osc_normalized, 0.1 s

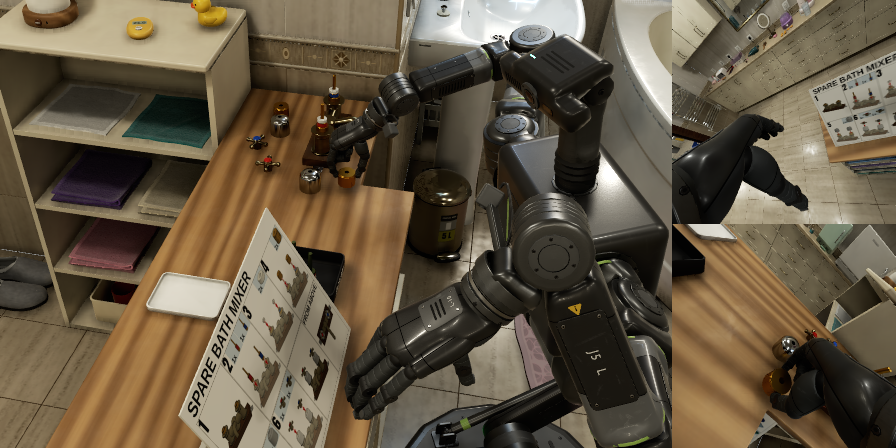R 306 -493 843, 0 0 -100, 98 -18 0, 19, tips 15 22 124, 15 70 125, 7 44 68, -10 40 60, -21 40 55. L 406 393 1215, 0 0 -100, -100 0 0, 96, tips 15 12 123, 21 -106 124, 4 -106 125, -13 -107 122, -28 -104 102. Base. Camera 579 870 1838, -14 -76 -64, -99 16 2

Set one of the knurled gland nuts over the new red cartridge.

[0.017, -0.064, 0.107, -0.001, 0.000, 0.047, 0.91, 0.000, 0.000, 0.000, 0.000, 0.000, 0.000, 0.000, 0.000, -0.006, 0.000, 0.003, -0.008, 0.000, 0.000, 0.000, 0.000, 0.000, 0.000, 0.000, 0.000, 0.000, -1.00, 0.000, 0.000, 0.000, 0.000, 0.000, 0.000, 0.000, 0.000, 0.000, 0.000, 0.000, 0.000, 0.000, 0.000, 0.000, 0.000, 0.000, 0.000]
